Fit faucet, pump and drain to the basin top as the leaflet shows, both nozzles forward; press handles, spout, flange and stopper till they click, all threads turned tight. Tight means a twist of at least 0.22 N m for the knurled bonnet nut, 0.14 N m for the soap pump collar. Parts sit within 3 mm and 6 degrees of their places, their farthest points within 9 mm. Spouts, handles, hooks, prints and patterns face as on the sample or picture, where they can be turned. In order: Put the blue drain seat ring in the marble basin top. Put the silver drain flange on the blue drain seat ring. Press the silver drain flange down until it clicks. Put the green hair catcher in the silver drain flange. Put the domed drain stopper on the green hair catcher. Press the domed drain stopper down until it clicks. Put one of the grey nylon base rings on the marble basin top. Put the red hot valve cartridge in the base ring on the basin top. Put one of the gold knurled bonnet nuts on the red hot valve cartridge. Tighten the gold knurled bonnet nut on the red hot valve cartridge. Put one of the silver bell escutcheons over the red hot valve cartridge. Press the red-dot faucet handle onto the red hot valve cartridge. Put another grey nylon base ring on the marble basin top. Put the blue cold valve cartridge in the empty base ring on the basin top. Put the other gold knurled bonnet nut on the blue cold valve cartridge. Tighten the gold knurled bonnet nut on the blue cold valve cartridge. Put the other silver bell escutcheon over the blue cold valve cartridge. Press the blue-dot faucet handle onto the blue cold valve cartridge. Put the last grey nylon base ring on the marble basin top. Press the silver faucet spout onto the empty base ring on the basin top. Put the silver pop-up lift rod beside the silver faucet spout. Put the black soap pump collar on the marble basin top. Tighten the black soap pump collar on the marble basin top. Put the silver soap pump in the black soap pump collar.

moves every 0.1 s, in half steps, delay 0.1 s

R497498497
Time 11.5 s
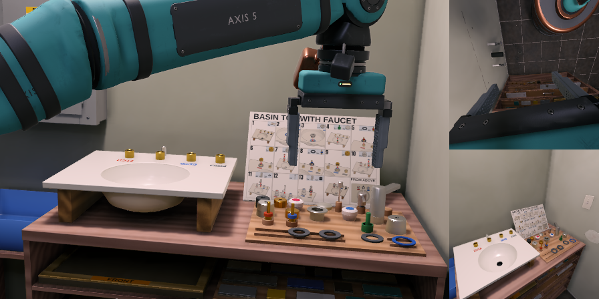C512 R540545430500600499400500499110

B502499500
B508498500
B518496500
B528494500
B536491500
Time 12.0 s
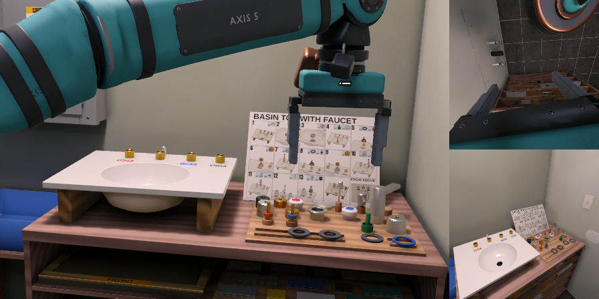C512 R541545434500600500400500499110

B544490500
R499496498 B551488500
B558487500
B563485500
B568484500
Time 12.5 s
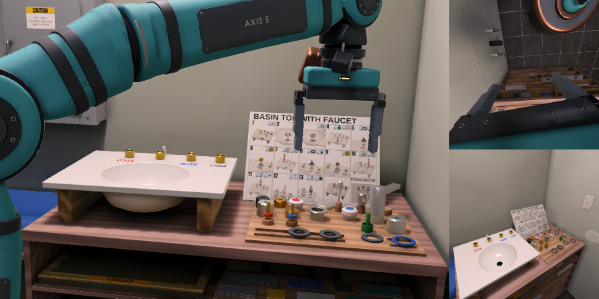C512 R547545459500600500400500499110

B571483501
B574483501
B575482500
B575482500
B573483500
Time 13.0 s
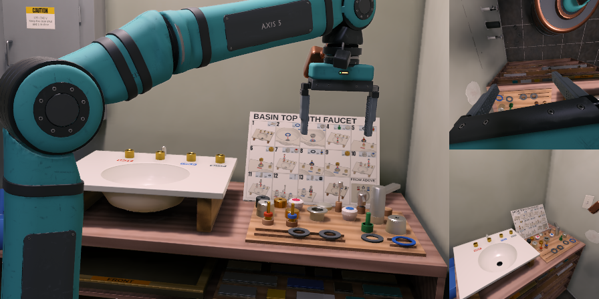C512 R556545499500600499400500499110

B570484501
B567484500
B562485500
B557486500
B550488500
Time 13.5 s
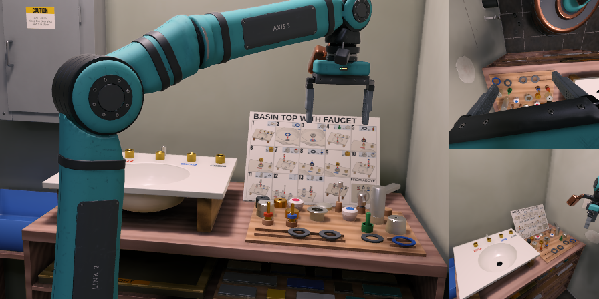C512 R562545529500600499400500499110

B542490500
B534492500
B525494500
B516496500
B507499500
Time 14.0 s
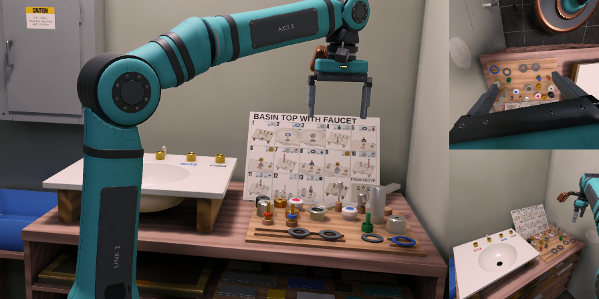C512 R566545547500600499400500499110

hold
hold
hold
hold
hold
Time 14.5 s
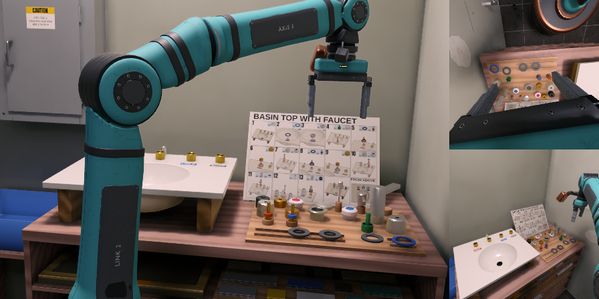C512 R566545548500600499400500499110

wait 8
R496496495
hold
R496494495
R497496497
hold
hold
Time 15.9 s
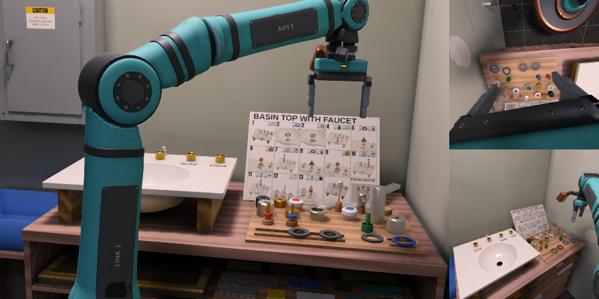C512 R566544548500600499400500499110

R504488498500498500500
R513484501502494499500
R538502504502486499500
R559534508500478500464
R580568511500474500500
R588590514500470500500
